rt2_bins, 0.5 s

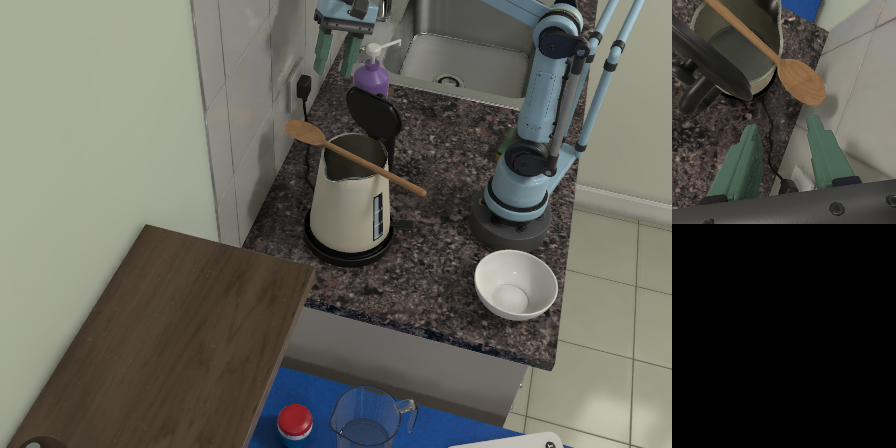R 344 145 1232, -2 37 -93, 62 73 28, 42. Camera -272 1079 2065, 36 -56 -75, -82 -57 4

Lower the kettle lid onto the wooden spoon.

0 111 103 131 175 164 88 142
